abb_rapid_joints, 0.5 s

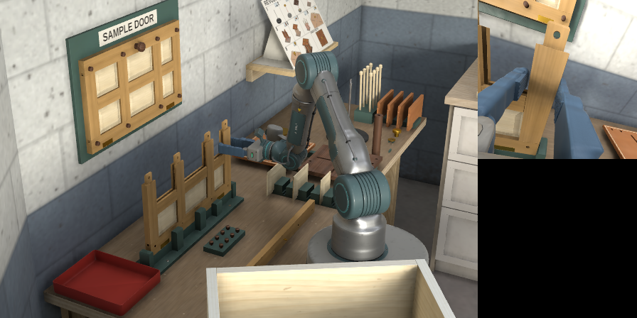R joints 43 45 118 137 77 12, 618 -327 232, 100 -3 -1, -3 -100 0, 49. Torso joints 136. Base. Camera -508 1792 1310, 41 -80 -43, -89 -45 0
MoveAbsJ [43.2,44.9,117.8,137.2,76.9,11.6], vmax, fine, tool0;
g_MoveTo 49.3;
Set_torso [135.9];
Set_base [0.0,0.0,0.0];

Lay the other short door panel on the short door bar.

MoveAbsJ [44.6,44.3,119.4,136.0,77.7,11.2], vmax, fine, tool0;
g_MoveTo 54.3;
Set_base [0.0,0.1,0.0];
